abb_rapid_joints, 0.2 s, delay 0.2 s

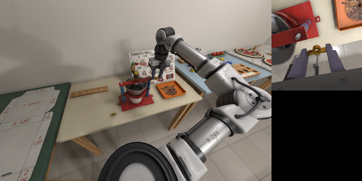R joints 64 104 -73 99 -73 104 -159, 713 -102 225, 0 0 -100, 32 -95 0, 37. Torso joints 535. Camera 251 4 568, 70 4 -71, 5 -100 0
MoveAbsJ [63.9,103.8,-72.9,99.1,-73.1,103.9,-159.3], vmax, fine, tool0;
g_MoveTo 36.8;
Set_torso [534.7];

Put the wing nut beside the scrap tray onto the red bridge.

MoveAbsJ [55.7,107.1,-72.6,91.4,-71.7,105.9,-159.7], vmax, fine, tool0;
g_MoveTo 26.8;
